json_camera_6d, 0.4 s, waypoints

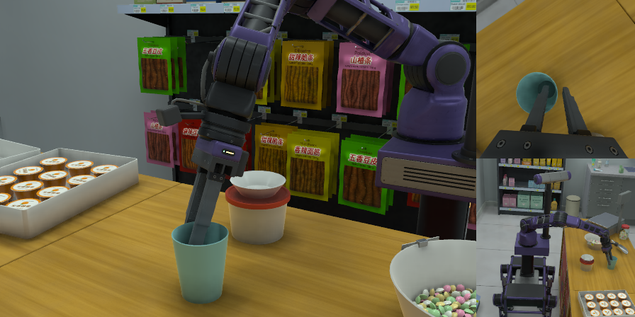R -63 109 658, -28 96 4, -37 -15 92, 28. Camera 361, 0 -96 -29
{"arm": {"position": [-0.063, 0.109, 0.658], "rotation": [-0.887, -0.239, -0.395, -0.369, -0.149, 0.917], "gripper": 0.028}}

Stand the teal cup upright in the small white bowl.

{"arm": {"position": [-0.064, 0.108, 0.658], "rotation": [-0.887, -0.241, -0.395, -0.368, -0.148, 0.918], "gripper": 0.000}}
